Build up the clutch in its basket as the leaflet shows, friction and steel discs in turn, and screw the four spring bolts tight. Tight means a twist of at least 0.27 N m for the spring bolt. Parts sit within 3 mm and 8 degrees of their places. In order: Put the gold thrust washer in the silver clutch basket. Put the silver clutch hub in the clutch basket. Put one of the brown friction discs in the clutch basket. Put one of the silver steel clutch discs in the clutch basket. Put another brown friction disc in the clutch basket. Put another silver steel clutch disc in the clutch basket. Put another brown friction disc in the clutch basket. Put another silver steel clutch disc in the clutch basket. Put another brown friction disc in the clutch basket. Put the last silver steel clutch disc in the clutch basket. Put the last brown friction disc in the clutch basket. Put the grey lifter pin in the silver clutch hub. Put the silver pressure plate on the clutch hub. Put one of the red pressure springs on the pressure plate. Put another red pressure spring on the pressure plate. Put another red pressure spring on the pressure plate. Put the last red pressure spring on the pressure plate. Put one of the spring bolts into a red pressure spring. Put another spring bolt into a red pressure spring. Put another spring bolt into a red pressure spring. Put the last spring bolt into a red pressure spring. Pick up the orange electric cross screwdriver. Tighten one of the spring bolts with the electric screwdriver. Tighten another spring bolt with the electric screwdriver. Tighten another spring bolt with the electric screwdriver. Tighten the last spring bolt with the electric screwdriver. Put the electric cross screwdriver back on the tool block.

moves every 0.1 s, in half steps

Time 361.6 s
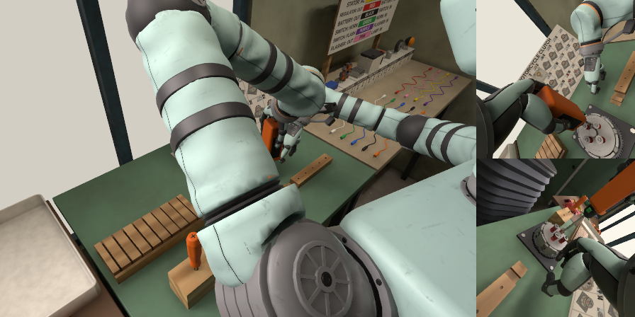C541 R547653424500600500434500425015t514520591i514559592m505536562e619608401 L529613397502600500540500408036t511486604i521437606m506437605e483531338

L486492482500530500500
L481494481500534500500t505475494i498512497
L481496481502534501500e454512474
L484496481503534500500
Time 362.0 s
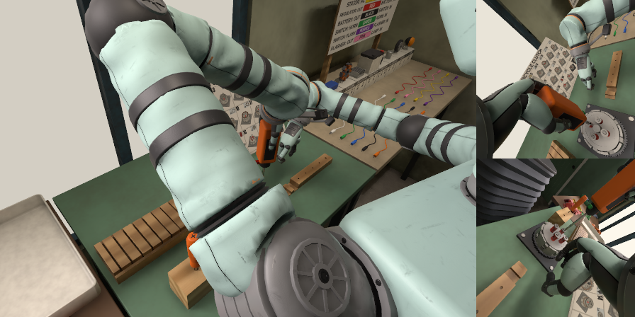C541 R547653424500600500434500425015t514520591i514559592m505536562e619608401 L525612393502600501517500401036t513486604i520437606m506438605e473533333

L485496479501534498500
L484494481500534500500
L486494482502532501500
L487496483502528501500
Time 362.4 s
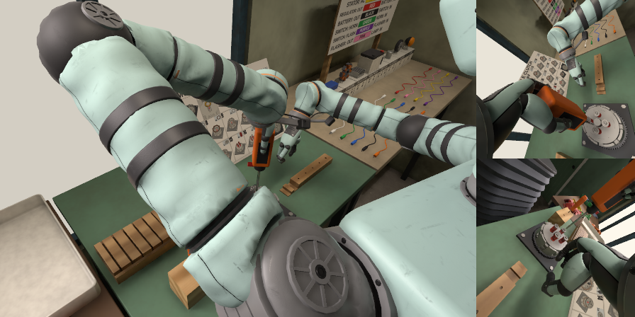C541 R547653424500600500434500425015t514520591i514559592m505536562e619608401 L522612390502600502490502400036t514486604i520437606m506438605e464537326

L489496487500522500500
L496498492t501475493
L501500496500502500500
L502500497
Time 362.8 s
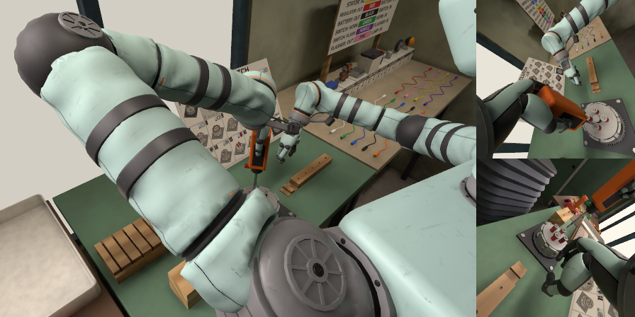C541 R547653424500600500434500425015t514520591i514559592m505536562e619608401 L520613388502600502480502402036t514486604i520437606m506438605e461538324

hold
hold
hold
L498496499497500500500
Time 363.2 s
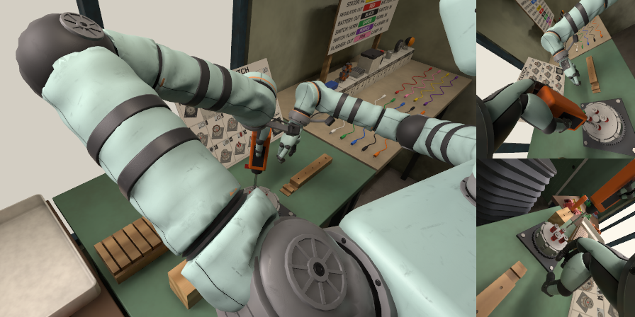C541 R547653424500600500434500424015t514520591i514559592m505536562e619608401 L520613388502600501480501402036t514486604i520437606m506438605e461538324

L496496499494500501500
L497496500
Lt500475493
hold
